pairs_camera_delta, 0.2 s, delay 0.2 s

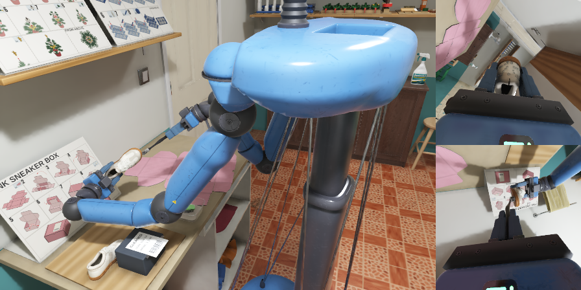R -180 -41 1144, -81 55 19, 0 33 -94, 9. L -397 98 1161, 28 -49 83, -54 -79 -28, 45. Base. Camera 807, -3 -89 -46

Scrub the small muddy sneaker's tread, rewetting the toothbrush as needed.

R: position x=-17 y=+11 z=+9 rotation rx=-0.5 ry=-0.6 rz=-0.2 grip=-9 | L: position x=-1 y=+0 z=+1 rotation rx=-0.4 ry=-0.5 rz=-0.2 grip=-10 | base forward=+0 left=+0 turn_left=+0.0
